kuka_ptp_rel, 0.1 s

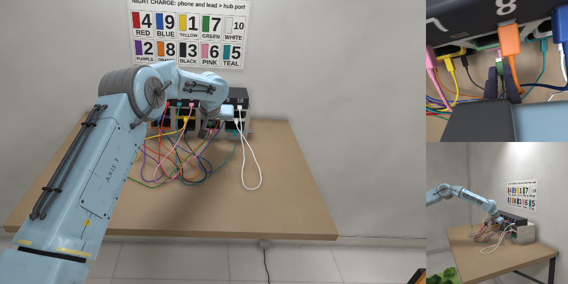R joints -11 60 -23 58 32 48 -58, 824 54 105, 48 18 -86, 36 -93 0, 11. Torso joints 537. Camera 15 -242 609, 78 27 -56, 36 -93 5

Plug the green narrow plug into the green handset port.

PTP_REL {A1 0.86, A2 0.26, A3 1.53, A4 -0.27, A5 1.54, A6 -1.92, A7 -1.23}
GRIP(0.0)
